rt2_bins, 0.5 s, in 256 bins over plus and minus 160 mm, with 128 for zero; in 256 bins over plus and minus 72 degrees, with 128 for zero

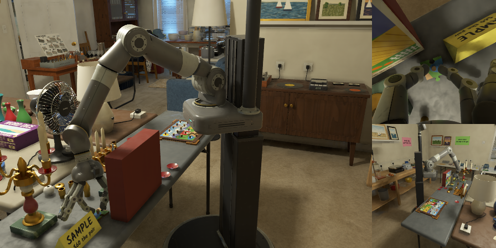R 569 250 37, -16 34 -93, 91 40 -1, 19, tips 0 -23 175, 30 123 158, 0 19 177, -30 122 159. Base. Camera 480 1321 722, -22 -92 -34, -97 24 -2

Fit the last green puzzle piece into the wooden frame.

0 128 128 125 128 128 128 244 128 132 129 128 129 127 128 124 129 128 129 126 128 128 128
